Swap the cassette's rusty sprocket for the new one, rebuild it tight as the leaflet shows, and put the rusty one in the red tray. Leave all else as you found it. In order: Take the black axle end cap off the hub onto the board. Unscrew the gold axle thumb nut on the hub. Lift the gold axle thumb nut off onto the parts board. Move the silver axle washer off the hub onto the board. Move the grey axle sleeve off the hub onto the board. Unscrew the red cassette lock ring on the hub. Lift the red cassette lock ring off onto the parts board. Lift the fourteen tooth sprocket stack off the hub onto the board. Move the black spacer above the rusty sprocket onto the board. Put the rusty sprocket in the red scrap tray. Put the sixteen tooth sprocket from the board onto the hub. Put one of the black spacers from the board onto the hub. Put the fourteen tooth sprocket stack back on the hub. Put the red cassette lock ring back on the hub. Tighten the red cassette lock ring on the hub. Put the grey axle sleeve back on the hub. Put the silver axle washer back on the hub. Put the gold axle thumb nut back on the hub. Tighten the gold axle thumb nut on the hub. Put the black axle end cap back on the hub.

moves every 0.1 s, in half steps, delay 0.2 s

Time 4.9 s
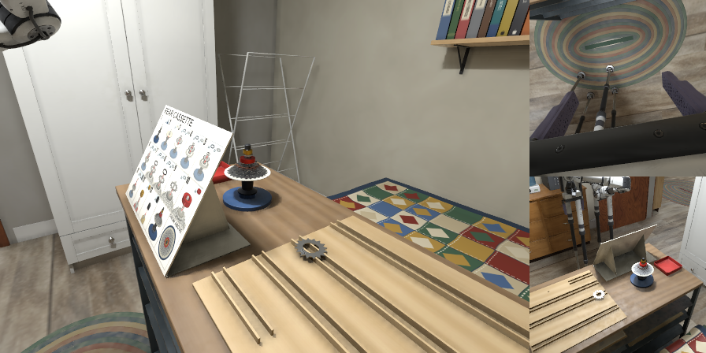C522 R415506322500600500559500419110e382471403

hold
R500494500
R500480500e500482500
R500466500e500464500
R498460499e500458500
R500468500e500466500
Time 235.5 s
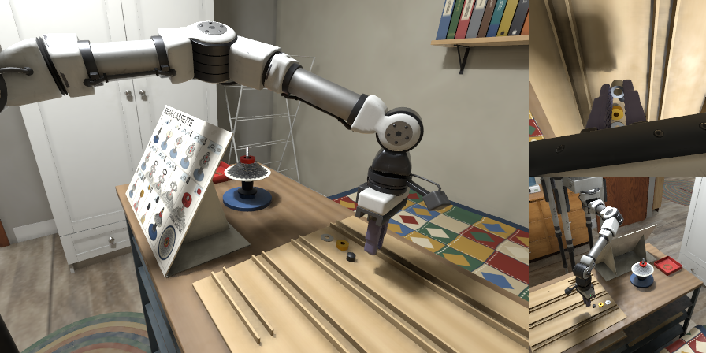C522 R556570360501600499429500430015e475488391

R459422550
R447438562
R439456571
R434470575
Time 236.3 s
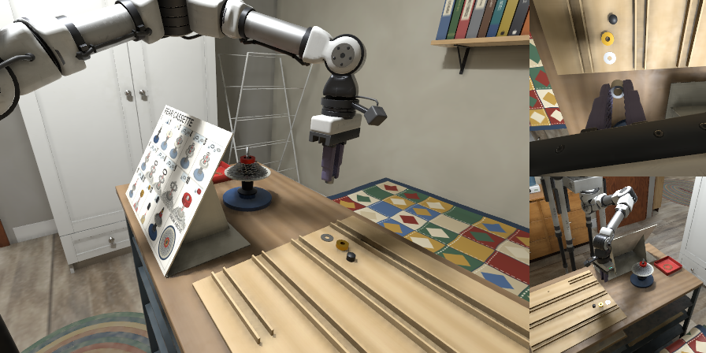C522 R534545384501600500428500430015e452467410

R433480577e421514552
R433480579e419504542
R433480579e419508537
R433480579e420518536
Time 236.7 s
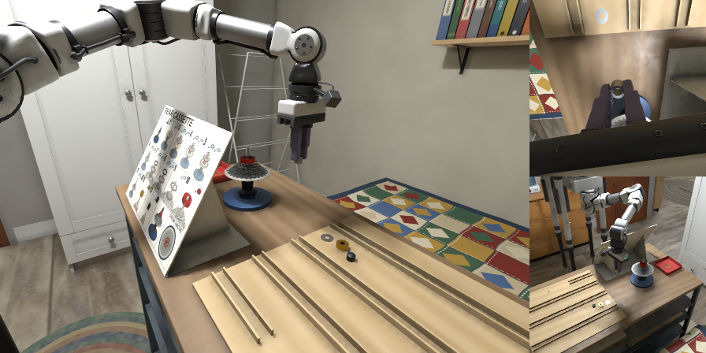C522 R519540401501600499428500430015e435469422

R433480577
R433482579
R431484578500500500500
R434490575
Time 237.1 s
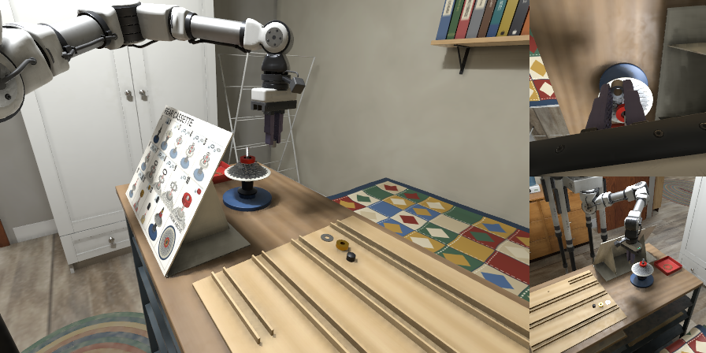C522 R505536418500600499428500430015e417470430

R444504564
R457518551
R476530528
R491532509
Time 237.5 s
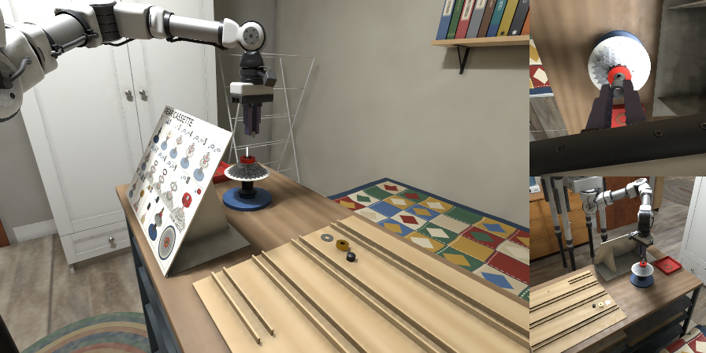C522 R491535433501600499428500430015e402470432

R500520500
R501506498
hold
hold
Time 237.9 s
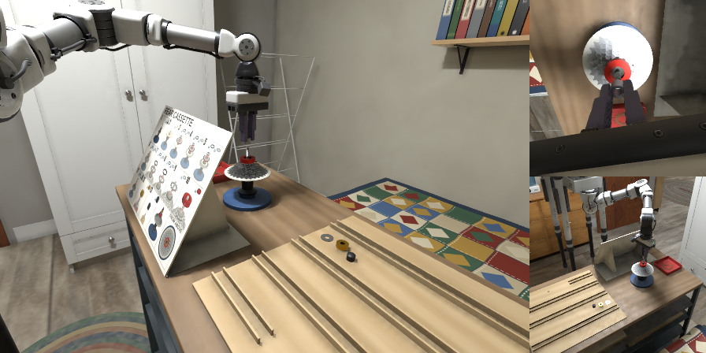C522 R489540436500600499428500430015e400472433

hold
R502504501
R500508500
R500512500
R500512500
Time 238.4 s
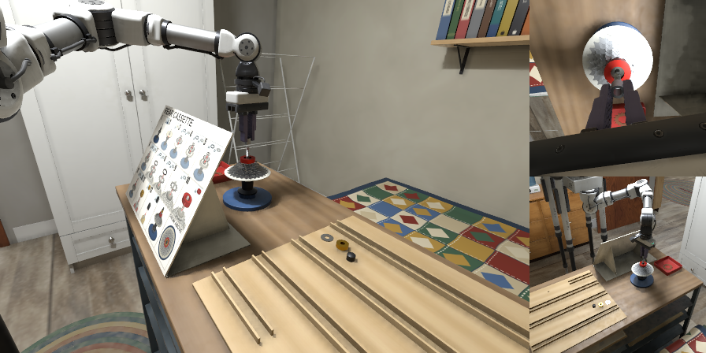C522 R489541436500600499428500430015e400473433

R500510500
R500510500
R500512500
R500510500
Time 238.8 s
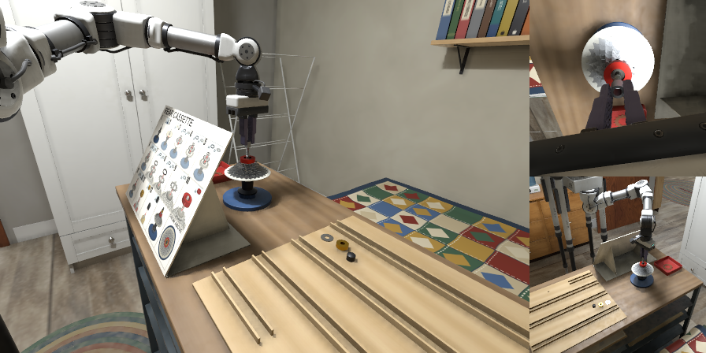C522 R489543435501600499428500430015e400474433

R500510500
R500510500
R500512500
R500510500
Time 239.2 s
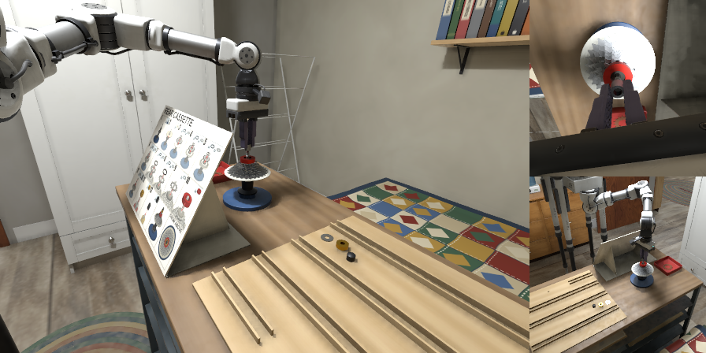C522 R489545435500600499428500430015e400475434

R500510500
R500510500
R500512500
R500510500e500516504
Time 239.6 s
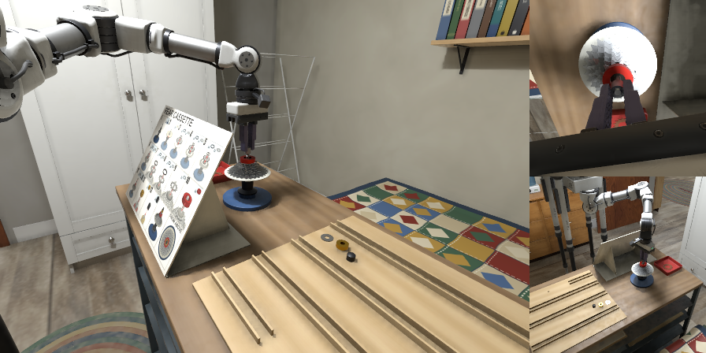C522 R489548436500600499428500430015e400476434

R500510500e498514504
R500510500e499506502
R500510500
R500510500
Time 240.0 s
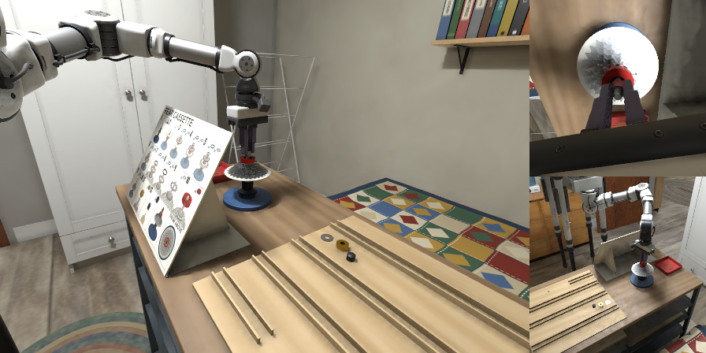C522 R489550436500600499428500430015e400478434

R500512500
R500510500
hold
hold
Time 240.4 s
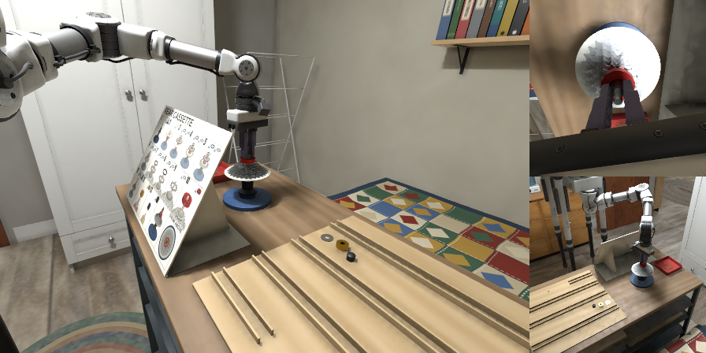C522 R489552436500600499428500430015e400479435

R500502500500502500515
R500502500500502500510
hold
hold
hold
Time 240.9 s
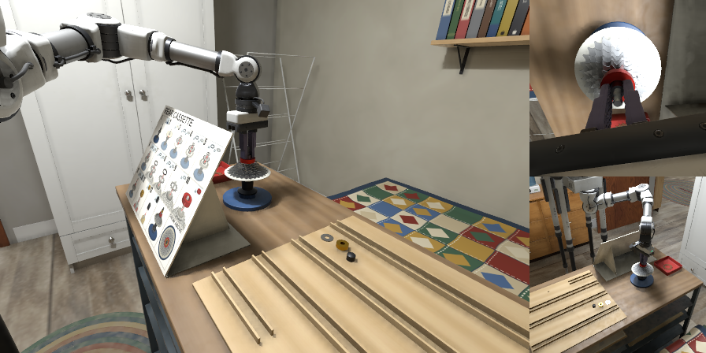C522 R489553436500600500428500431022e401479435

hold
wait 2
R500476500
R502450496
R512430488
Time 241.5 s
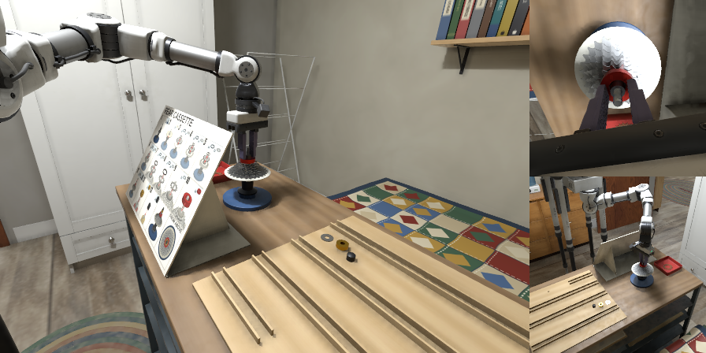C522 R489553436500600500428500431025e401479435

R528432473500498500515
R550464453
R568502434
R574526426
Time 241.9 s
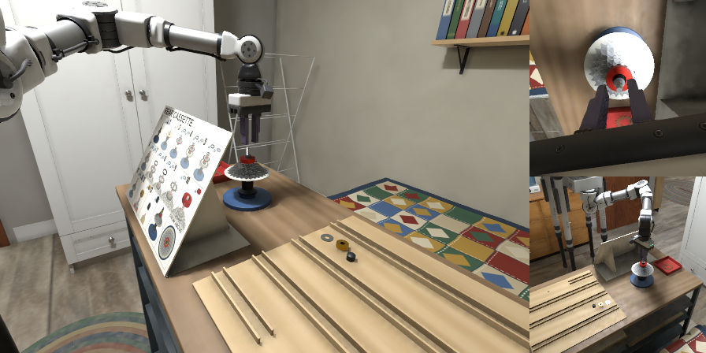C522 R492540433501600499428500430025e402473433

R576534427
R573536428
R573536428
R573536428498500499500
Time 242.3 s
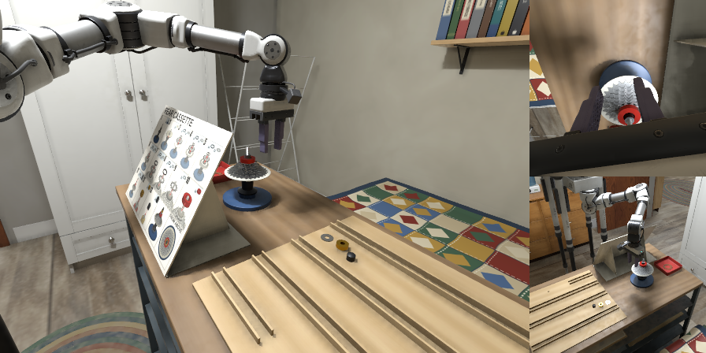C522 R508543418500600499428500430040e419474430

R573536428
R570540429
R570546431
R563558436
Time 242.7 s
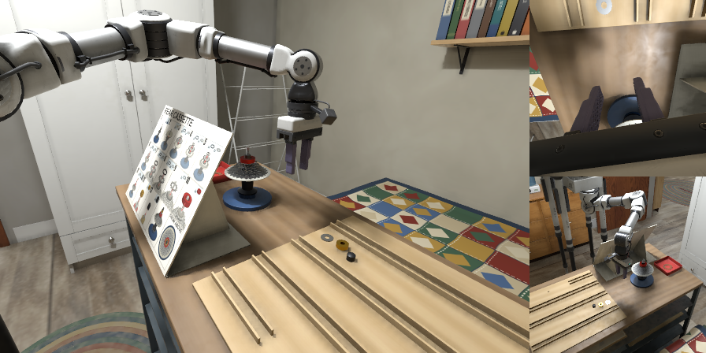C522 R523551402500600498428499430040e437479425

R554570446
R537576464
R521572479e526548486
R510556492
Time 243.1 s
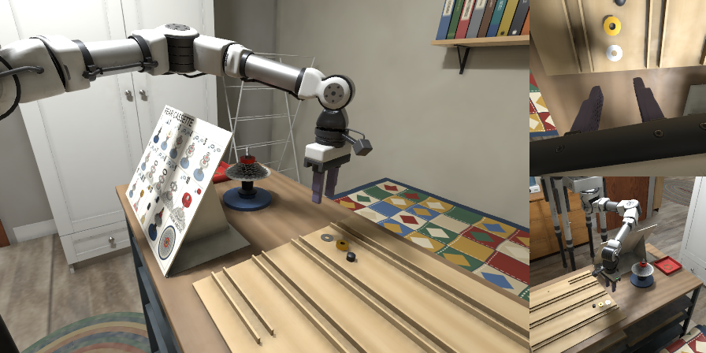C522 R537563388500600498428499430040e453487416

R503540497
R500522500
hold
hold
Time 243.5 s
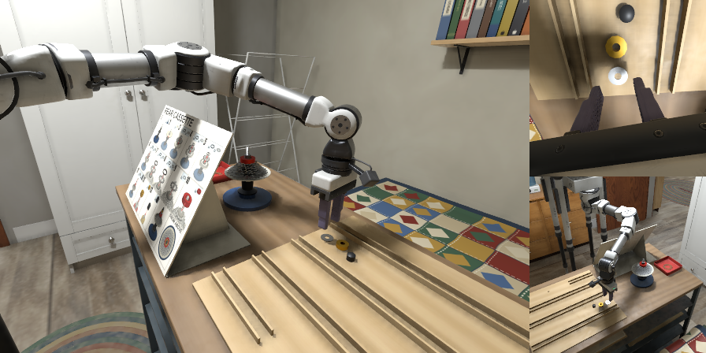C522 R540576386500600499428499430040e457495414

hold
R501518498
R499534497
R499538497
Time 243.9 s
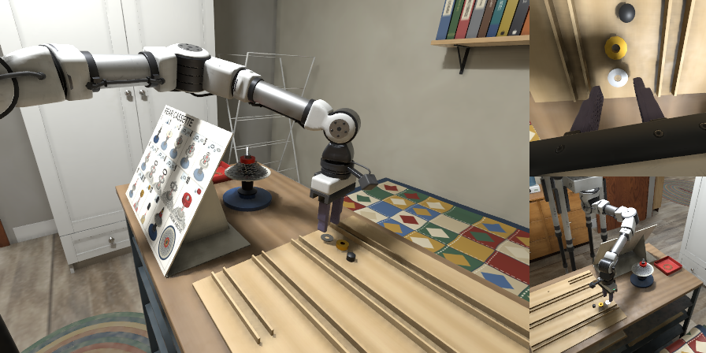C522 R540577386501600499428499430040e457495414

R500530500
R500516500
hold
R500500500
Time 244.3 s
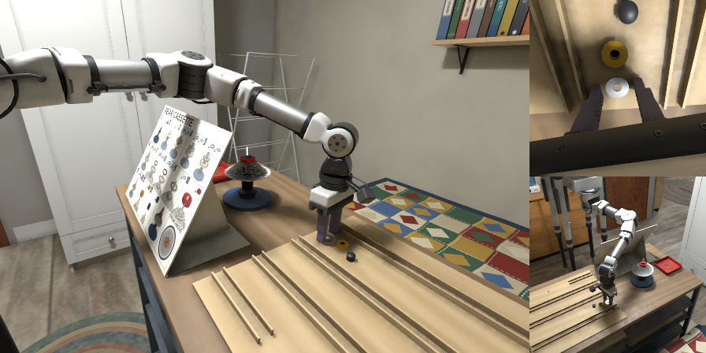C522 R540585385500600499428499430040e458499414

hold
hold
hold
hold
hold
R500500500500500500460
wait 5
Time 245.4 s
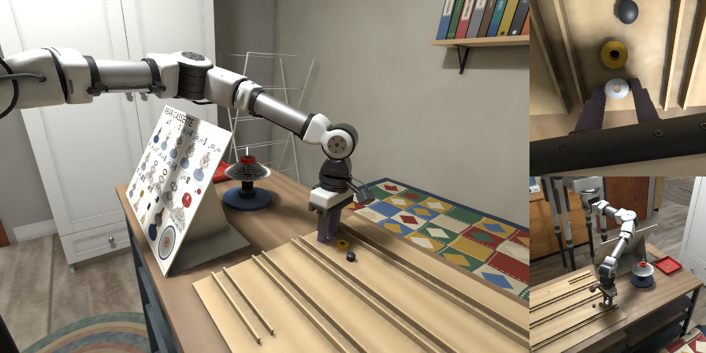C522 R540585385501600499428499430027e458499414

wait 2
R500476500
R500446500
R496420505
R488406512
